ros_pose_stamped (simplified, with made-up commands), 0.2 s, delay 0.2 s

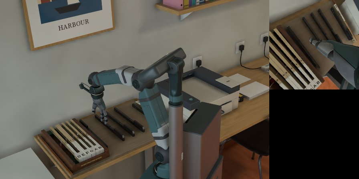R 541 -103 137, 16 58 -80, -20 -77 -60, 32, tips 69 88 87, 32 130 109, 6 139 115. Base. Camera -566 1290 1233, 46 -76 -47, -87 -49 -5
pose: {position: {x: 0.5410, y: -0.1030, z: 0.1375}, orientation: {x: -0.940, y: 0.123, z: -0.044, w: 0.314}}
gripper: {position: 0.0317}
thumb: {thumb_x: 0.0687, thumb_y: 0.0880, thumb_z: 0.0867}
index: {index_x: 0.0321, index_y: 0.1304, index_z: 0.1093}
middle: {middle_x: 0.0057, middle_y: 0.1391, middle_z: 0.1153}
base: {forward: 0.0000, left: 0.0000, turn_left: 0.000}

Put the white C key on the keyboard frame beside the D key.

pose: {position: {x: 0.5245, y: -0.1817, z: 0.1353}, orientation: {x: -0.891, y: 0.325, z: -0.111, w: 0.298}}
thumb: {thumb_x: 0.0691, thumb_y: 0.0876, thumb_z: 0.0869}
index: {index_x: 0.0325, index_y: 0.1303, index_z: 0.1092}
middle: {middle_x: 0.0057, middle_y: 0.1393, middle_z: 0.1152}
